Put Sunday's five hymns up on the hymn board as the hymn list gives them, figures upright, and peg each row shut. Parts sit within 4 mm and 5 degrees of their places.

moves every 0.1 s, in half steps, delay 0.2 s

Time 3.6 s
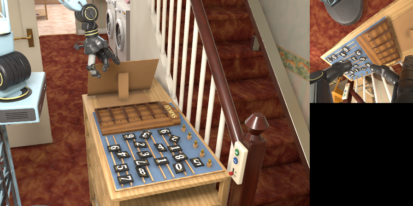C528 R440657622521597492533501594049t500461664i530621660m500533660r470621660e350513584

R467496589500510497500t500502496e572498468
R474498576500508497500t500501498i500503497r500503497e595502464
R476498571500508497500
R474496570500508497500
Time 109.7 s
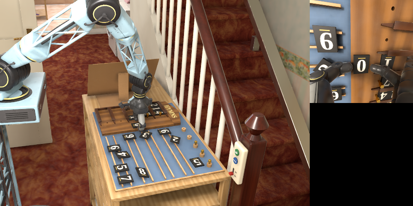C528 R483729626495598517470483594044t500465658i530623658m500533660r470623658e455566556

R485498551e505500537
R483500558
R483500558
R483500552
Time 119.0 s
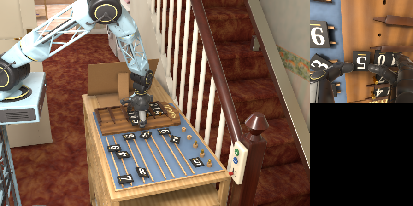C528 R484728631495598517471483594036t500468658i530599674m500528660r470608670e456566560

Ri500499500
Rt500498500m500502500r500502499
Rt500497500i500509495m500504500r500507496
Ri500516490m500504500r500511492
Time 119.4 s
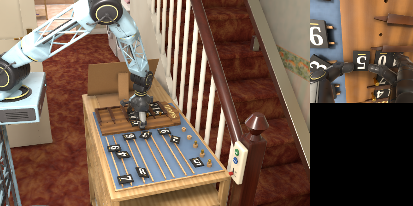C528 R484729631495598517471483594038t500468658i530599675m500528660r470607671e456566560

Ri500518488
Ri500515489
Ri500511492r500505496
R498500501i500507495r500505496
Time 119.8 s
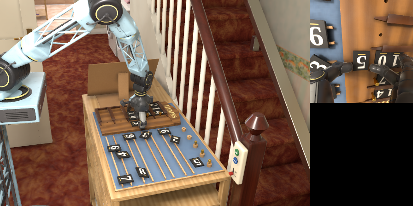C528 R484729631495598517471483594043t500465658i530612667m500532661r470615665e456566560

R498498504i500505496r500505496
R496498508r500505495
R489498514r500505496
R482500520e500500513
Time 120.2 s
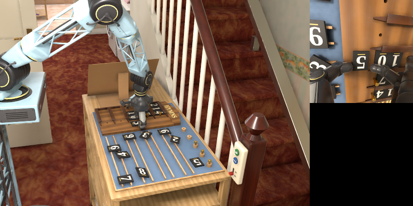C528 R484729631495598517471482594044t500465658i530623658m500532661r470621661e456566561

R476500530500498500500r500503497e499498524
R473500540r500504496
R478498552
R480498558
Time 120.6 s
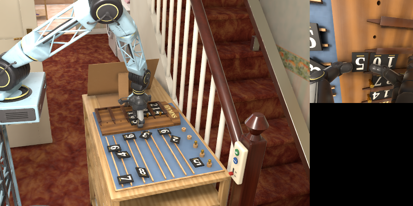C528 R481729635495598517470482594044t500465658i530624657m500532661r470622660e456566564

R485500551
R487500541
R491500530
R492498519
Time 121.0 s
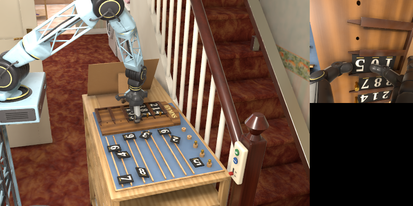C528 R476729646495598517470483594044t500465658i530624657m500532661r470621660e456565573

R495500509
hold
Rt500502499
hold
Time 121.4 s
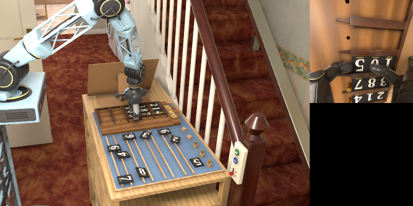C528 R475729650495598517470483594045t500464659i530624657m500532661r470621660e456565577

R500498500t500499500m500498499r500504496
R500488500m500494499
R502476499m500491499
R516462487m500489500r500504496
R534456472497500500500t500503499m500498499r500504496
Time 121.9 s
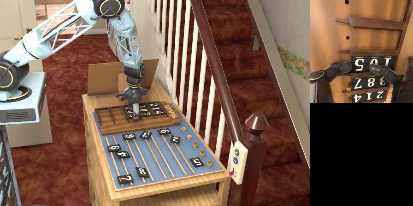C528 R475727650495598517470483594042t500463658i530624657m500528660r470620661e455564576

R559462452t500510497i500495504m500492496r500501499
R579478436497500500500t500503499i500501500m500499500r500505496
R592492425497500500500t500504500m500497501
R593498424497500500500t500504501m500499503e517532435
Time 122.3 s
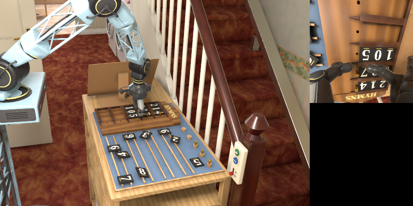C528 R486719642496599515470484594028t500469657i530622659m500520657r470619662e454562565

R590500427497500500500t500508501e516534441
R592500425496500498500t500506500e515532449
R592502425496500498500t500506500m500499500e513532456
R592500425496500498500t500505500e512532461
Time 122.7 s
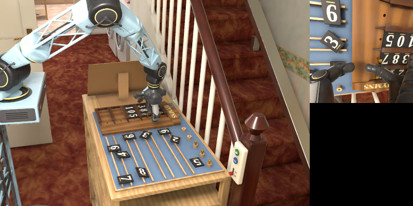C528 R505719626495599513469486594023t500473658i530625657m500519660r470623659e457569553

R590502427496502498500e512534464
R590500427495502497500t500504497i500497503m500491495r500499500e513534469
R590500427495500497500t500500499i500501500m500500499r500502498
R591500428496500498500t500501500m500501501r500503497
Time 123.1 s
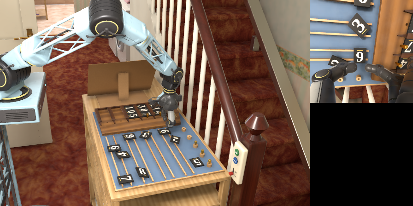C528 R523719611496599511470489595017t500478658i530624657m500518660r470623659e460576544

R591500428496500498500i500501499r500503497
R588502428496500498500r500505496
R579502436495500497500m500501500
R567504446i500502498r500503497
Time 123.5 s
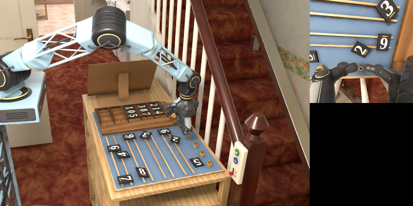C528 R542719596497600508469491595017t500479658i530623658m500518660r470621661e463585540

R548508464r500504497
R531510478496500498500
R512508490
R504504499r500501499
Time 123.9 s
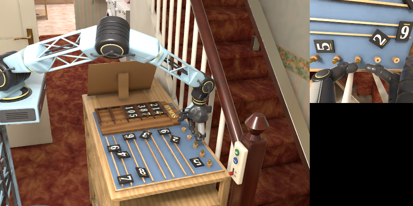C528 R553721588497600507469493595017t500479658i530623659m500519660r470623658e466592539

hold
hold
R500512500
R502524499
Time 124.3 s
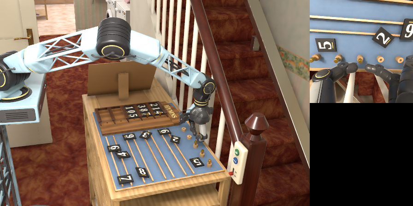C528 R553722587498600506469494595017t500479658i530623659m500519660r470625657e466592540

R500528497
R502520499
R497512500
R498508501
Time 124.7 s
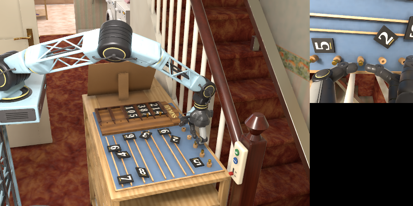C528 R554726587498600506469494595017t500479658i530623659m500519660r470625657e467594540

hold
R500502500
Rt500502500i500502498m500498500
Rt500505500m500495500
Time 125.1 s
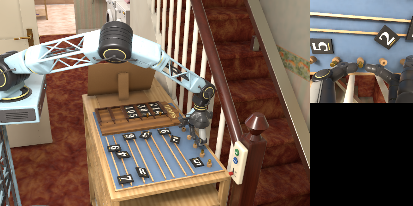C528 R554727587498600506469494595017t500479658i530623659m500519660r470625657e468595540

hold
Rt500504500m500495500
Rt500504500m500495500
Rt500504500m500495500
Rt500500499m500499499
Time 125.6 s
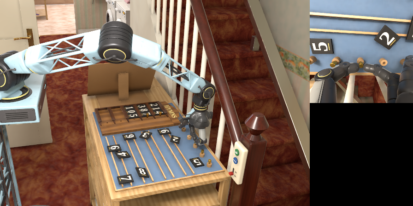C528 R554727587498600506469494595007t500483658i530622660m500514660r470625657e468595540

Rt500501498i500501499m500496497r500496503
Ri500497502m500495496r500493506
Rt500503498i500494504m500494497r500493506
Rt500504498i500493505r500492506
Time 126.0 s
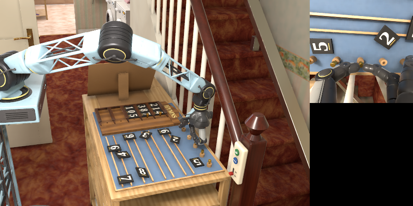C528 R554727587498600506469494595006t500483658i530622660m500513660r470624658e468595540

Ri500495504r500492506
Ri500498501r500492506
R500498500i500499500r500492505
R500494500r500492505
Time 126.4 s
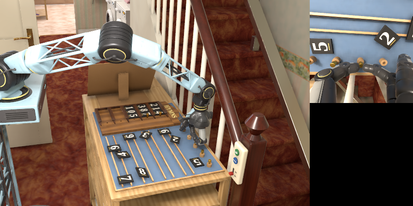C528 R554727587498600506469494595006t500483658i530609670m500513660r470613666e468595540

R500486500i500495503r500492505
R496468501i500492504r500492505e491484489
R488454507i500492504r500492504e484468490
R460456527r500496502
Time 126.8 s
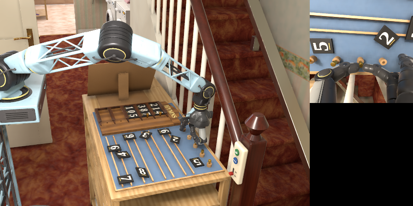C528 R554726587498600506469494595006t500483658i530606671m500513660r470604672e467594539

R431468551i500494503r500497501
R406484569i500495502r500497501
R394494576
R388500578
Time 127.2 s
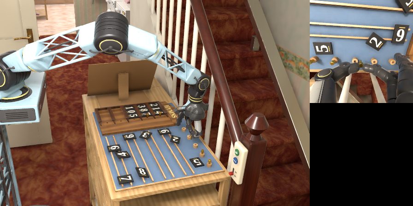C528 R544718594499600505469494595006t500483658i530598675m500513660r470598675e462582541

R388498581501500502500
R388498581e478452539
R388498578e479456543
R388500578501500502500e479458550
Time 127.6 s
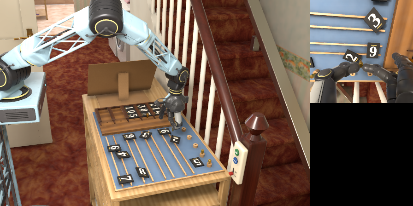C528 R524718608499600505469495595006t500483658i530595676m500513660r470595676e458572548

R389498580e480458558
R391500578e481462562
R399500575e479466563
R411502565e483474558
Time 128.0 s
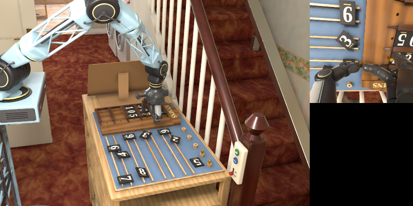C528 R501717624499600506470494595006t500483658i530595676m500513660r470595676e454563558

R428504551e487482547
R451506535e494492533
R468510521e499500524
R483508511e502502512
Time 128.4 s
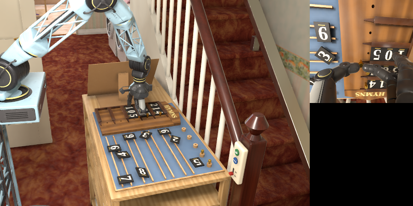C528 R481718638499600506470494595006t500483658i530595676m500513660r470595676e450557573

Re501502502
hold
hold
R499506506
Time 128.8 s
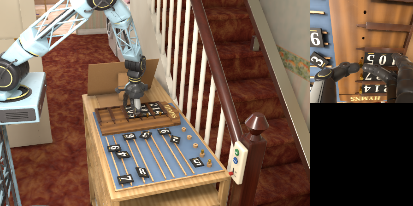C528 R478719640498600506469494595006t500483658i530595676m500513660r470595676e450557574

R498514510
R498516510
R498514504
R500510500
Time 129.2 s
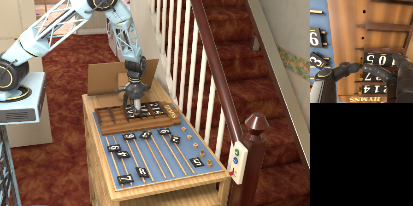C528 R478721641498600506469494595006t500483658i530595676m500513660r470595676e450558576

R499510498
R500508500
R500508500
hold
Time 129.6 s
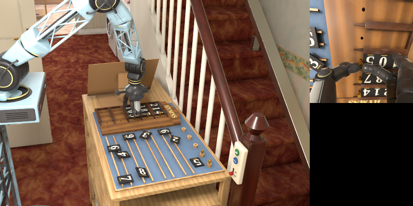C528 R478724642498600506469494595006t500483658i530595676m500513660r470595676e452560577

R500502500
hold
hold
R500504500
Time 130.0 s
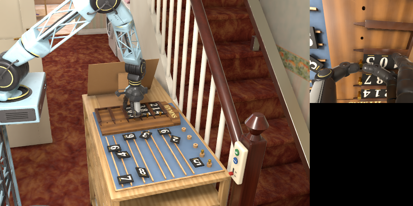C528 R478724642498600506469494595006t500483658i530595676m500513660r470595676e452560578

R500508500
R500510500
Rt500503498m500496498r500499500
R499504498t500501499m500498499r500499500
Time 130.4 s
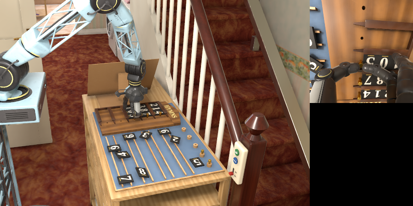C528 R478725642498600506469494595006t500483658i530595676m500513660r470595676e453561578

Rt500499500m500501500r500501500
Rr500501500
R500500500t500498500m500502500
Rm500502500
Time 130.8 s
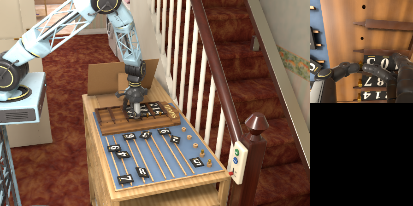C528 R478726642498600506469494595007t500483658i530595676m500513660r470596676e453561578

Rt500496500m500504500r500499500
Rm500504500
hold
hold
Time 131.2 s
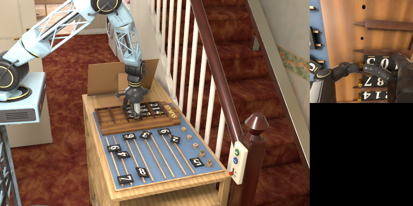C528 R478726642498600506469494595011t500481658i530595676m500515660r470596676e453561578

hold
hold
R500490497t500497500i500508496m500503500r500509496
R500478490t500494500i500515492m500507500r500513494
R496474467500498500500t500491501i500522487m500510500r500521488
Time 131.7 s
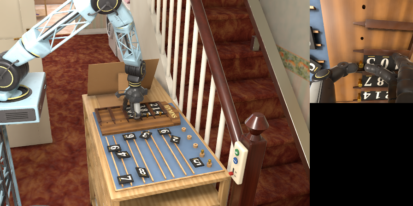C528 R478726642498600506469494595017t500479658i530596675m500518660r470597675e453561578

R492480439t500489502i500520487m500511500r500516489
R489488411500496503500t500489500i500515489m500511500r500512491
R485494393501492504500t500492500i500509493m500507500r500509492e486488410
R486498385501492504500r500507494e488494399
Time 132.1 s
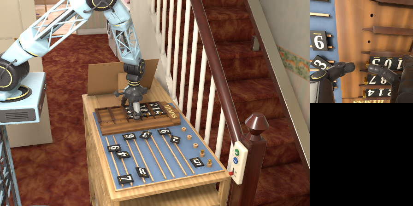C528 R476721631497600506468494594038t500468659i530619661m500530660r470617663e449556569

R488500381499492506500r500505496e483496400
R486500382499492506500t500499500i500501499r500503498e478498407
R485500383501490507500
R485500383499492506500
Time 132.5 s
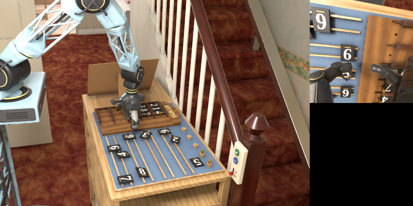C528 R474721610495600506463492592047t500464658i530624657m500534660r470624657e446555554

R485502383499492506500
R486502385499492506500
R486502385498492507500
R488506396498492507500
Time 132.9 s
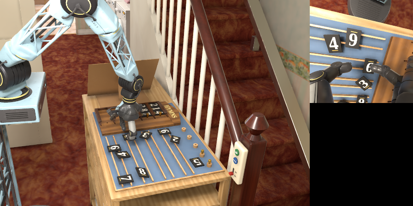C528 R471721584490599506456490589047t500464658i530625657m500534660r470624657e439554531

R490510418499492506500
R493516444498494504500e492518458
R495518465498496501500e501518476
R499514486498498501500e506512492
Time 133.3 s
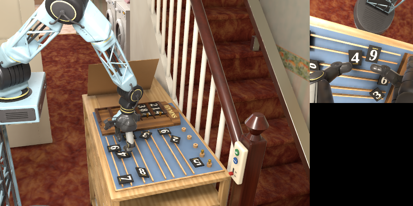C528 R469723566486599506452489587047t500464658i530625657m500534660r470624657e434557518

hold
hold
hold
R500516500
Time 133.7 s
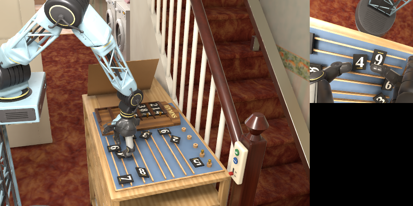C528 R468725564486599505451489587047t500464658i530625657m500534660r470624657e434558517

R501530502
R501534502
R501526502
R498518501
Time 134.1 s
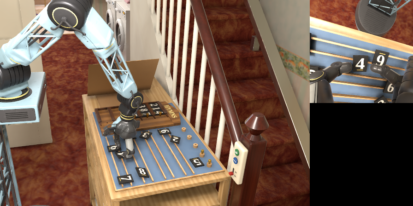C528 R469729564486599505451489587047t500464658i530625657m500534660r470624657e438562517

R498512501
R500506500
hold
hold
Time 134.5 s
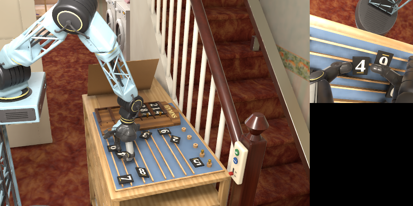C528 R469732564486599505451489587046t500464658i530625657m500533660r470624657e440563518

Rt500502500m500497501
Rt500504500m500496501
Rm500495500
Rt500503500m500495500
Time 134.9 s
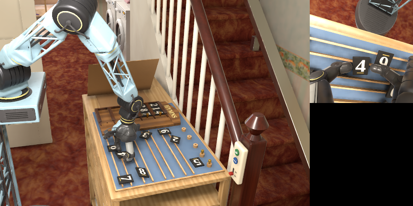C528 R469732564486599505451489587043t500465658i530625657m500532660r470624657e440563518

Rt500505500m500495500
Rt500502500m500495500
Ri500499501m500498499
Rt500503498i500495504m500495497r500498502
Ri500493506r500495504
Rt500504499i500493506m500494498r500494505
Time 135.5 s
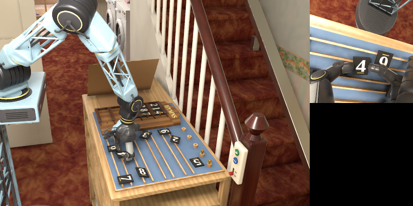C528 R469732564486599505451489587037t500468658i530625657m500528661r470624657e440563518

Rt500504499i500492506m500493498r500493505
Rt500505499i500492506r500492506
Rt500505498i500492506m500492497r500492506
R500498500i500492505r500492505
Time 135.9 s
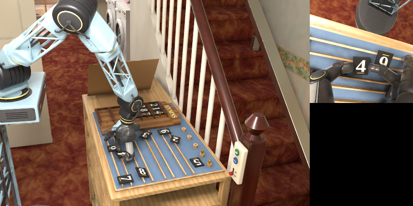C528 R469732564486599505451489587037t500468658i530616664m500528660r470617663e440563518

R500494500i500492505r500492505
R500482503500512500500i500493504m500493497r500492505
R499466508500530497500t500503499i500494503m500495498r500492505
R498458523500554497500i500497501m500496498r500496502
